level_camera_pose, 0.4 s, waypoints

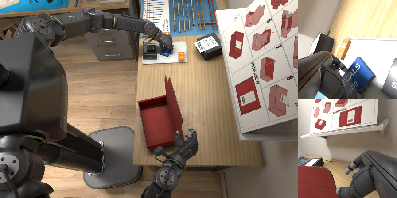R 60 671 183, -10 57 81, 98 -11 19, 19, tips 13 17 104, 13 61 105, 5 37 62, -8 34 56, -18 33 50. L 21 907 766, 11 97 24, -91 0 42, 31, tips 12 -9 104, 12 -68 105, 5 -37 60, -8 -34 54, -18 -33 49. Base. Camera 1723, -9 90 43, 99 10 0
R515668296490557581598489519019t500500500i500500500m500500500r500500500l500500500 L505727442511597524409500542031t500500500i500500500m500500500r500500500l500500500 B500500500

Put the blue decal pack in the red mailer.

Rt500499500m500500499 L505721441511597524409500542016t501480498i502520497m500500495r500500497l501500498
